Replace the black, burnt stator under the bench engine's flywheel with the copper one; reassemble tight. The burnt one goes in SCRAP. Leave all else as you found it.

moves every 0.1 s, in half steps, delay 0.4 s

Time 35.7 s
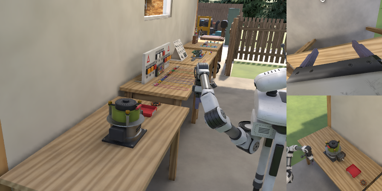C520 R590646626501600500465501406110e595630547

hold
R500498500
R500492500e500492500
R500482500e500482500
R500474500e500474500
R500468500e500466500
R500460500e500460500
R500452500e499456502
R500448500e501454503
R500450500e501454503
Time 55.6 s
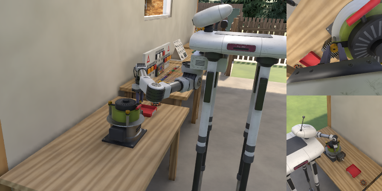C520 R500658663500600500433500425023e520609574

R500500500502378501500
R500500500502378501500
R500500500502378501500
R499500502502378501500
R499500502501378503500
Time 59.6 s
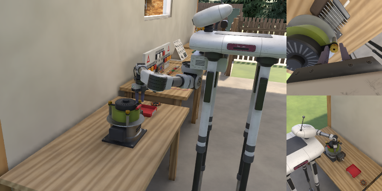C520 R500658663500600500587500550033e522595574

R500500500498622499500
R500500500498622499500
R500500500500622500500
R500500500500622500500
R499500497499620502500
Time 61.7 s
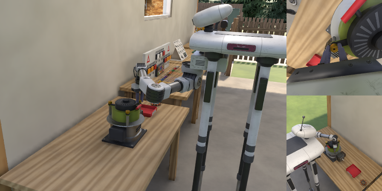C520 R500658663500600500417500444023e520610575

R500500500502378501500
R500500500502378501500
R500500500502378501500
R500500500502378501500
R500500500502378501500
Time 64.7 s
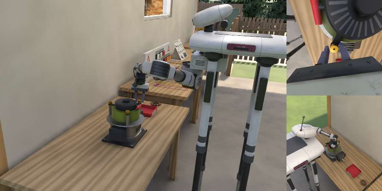C520 R500657663500600500402500519033e525579578

R500500500499614502500
R500500500500620500500
R500500500500622500500
R500500500500622500500e493536496
R500500500500622500500
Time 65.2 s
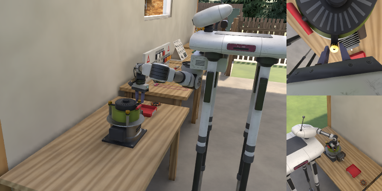C520 R500657663500600500426500567033e524582577

R500500500498620499500
R498500499497620501500
R500500500499622502500
R500500500500622500500
R500500500500622500500
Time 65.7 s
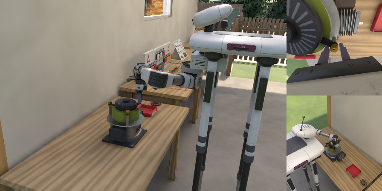C520 R501657663500600501527499596033e523591575

R500500500498622499500e494530500
R500500500498622499500
R500500500498622499500
R500500500500620500500
R500500500500620500500
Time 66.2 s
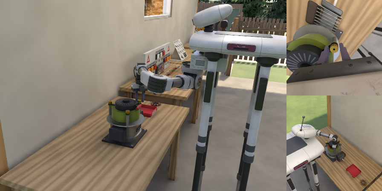C520 R500657663500600500598500519033e522597574

R500500500498622499500
R500500500498622499500
R498500499498622499500
R498500499500622500500
R500500500500622500500
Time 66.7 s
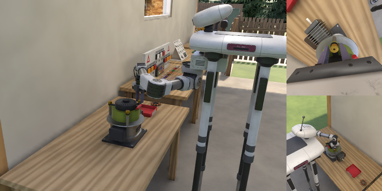C520 R501657663500600501561500421033e521603574

R500500500499618502500
R500500500499606502500
R500500500498588499479
R500500500498552499500
R500500500500520500500
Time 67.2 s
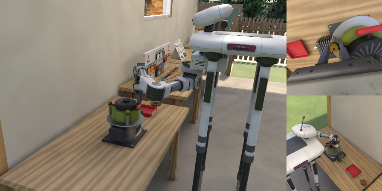C520 R500657663500600500456500410033e520608574

hold
hold
hold
hold
hold
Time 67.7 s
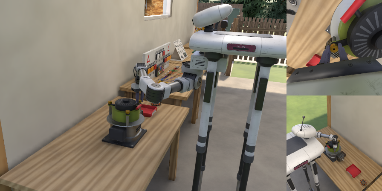C520 R500657663500600500417500445024e520610575

R500500500500464500500
R500500500500428500500e498498499
R500500500500402500500
R500500500500388500500
R500500500502380501500
R500500500502378501500
R500500500502378501500
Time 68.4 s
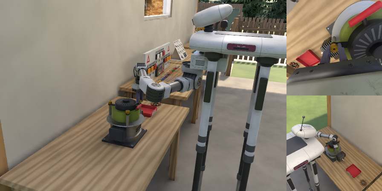C520 R500657663500600500440500420023e520609575

R500500500502378501500
R500500500502378501500
R500500500502378501500e505486497
R499500502501378503500
R499500502501378503500
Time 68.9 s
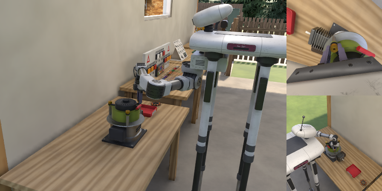C520 R500657663500600500543500410023e520605574

R499500502501378503500
R499500502501378503500e505484497
R499500502501380503500
R499500502501380503500
R499500502501378503500
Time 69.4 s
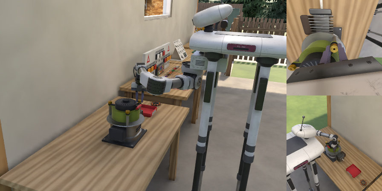C520 R500657663501600499600499499023e521599575

R499500502501378503500
R499500502501378503500e505474504
R499500502499378502500
R499500502499378502500
R499500502499378502500
